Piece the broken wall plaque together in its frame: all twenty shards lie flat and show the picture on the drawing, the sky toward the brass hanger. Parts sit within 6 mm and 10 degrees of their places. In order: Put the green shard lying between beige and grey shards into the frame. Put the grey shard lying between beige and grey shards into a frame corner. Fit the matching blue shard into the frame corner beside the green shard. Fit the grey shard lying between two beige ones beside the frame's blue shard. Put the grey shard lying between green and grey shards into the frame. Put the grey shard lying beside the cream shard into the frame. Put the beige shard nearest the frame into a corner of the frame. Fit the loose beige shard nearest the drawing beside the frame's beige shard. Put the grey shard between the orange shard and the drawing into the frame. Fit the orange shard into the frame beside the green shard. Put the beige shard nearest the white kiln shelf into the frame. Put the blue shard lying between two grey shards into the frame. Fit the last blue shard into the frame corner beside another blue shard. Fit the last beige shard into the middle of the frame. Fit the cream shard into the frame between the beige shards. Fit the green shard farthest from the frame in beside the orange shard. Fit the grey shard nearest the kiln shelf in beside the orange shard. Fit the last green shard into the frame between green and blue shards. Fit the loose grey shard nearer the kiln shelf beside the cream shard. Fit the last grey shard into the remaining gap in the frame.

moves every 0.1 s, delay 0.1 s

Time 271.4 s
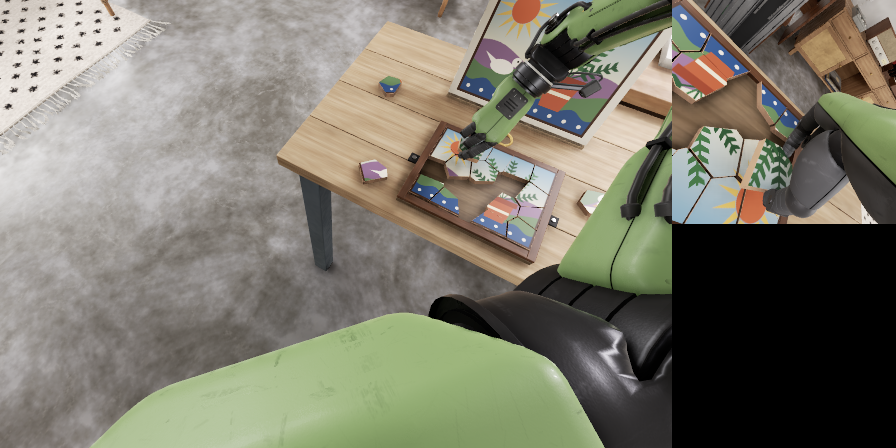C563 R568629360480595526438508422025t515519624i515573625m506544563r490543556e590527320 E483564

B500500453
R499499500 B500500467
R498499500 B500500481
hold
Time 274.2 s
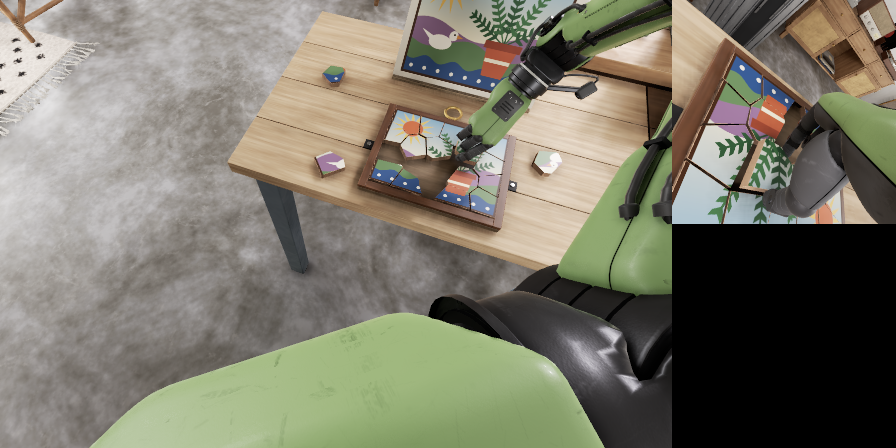C563 R567629359481595525438507422025t515519624i515573625m506544563r490543556e588527323 E483564

R499504499501500499500
R499505500501500499500
R499505500501500499500
R500504500501500499500
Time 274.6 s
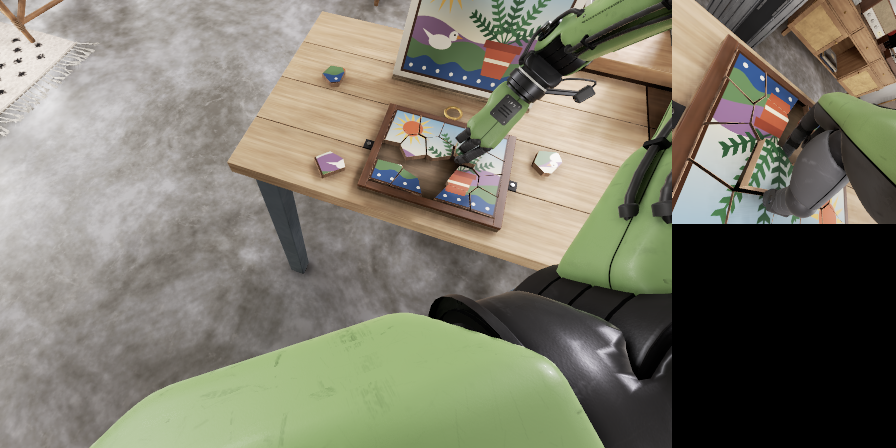C563 R567631359482595526438509422025t515519624i515573625m506544563r490543556e588527323 E483564

hold
R499501500
hold
hold
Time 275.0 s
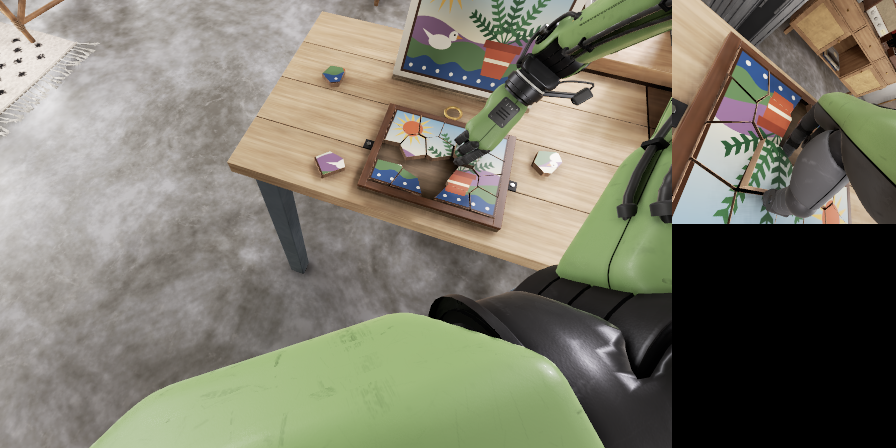C563 R567632359482595527438510422025t515519624i515573625m506544563r490543556e588527323 E483564

hold
R500501500
R500501500500500500500
R500501500
R500501500t501509499i501491499
Rt500503500i500497500
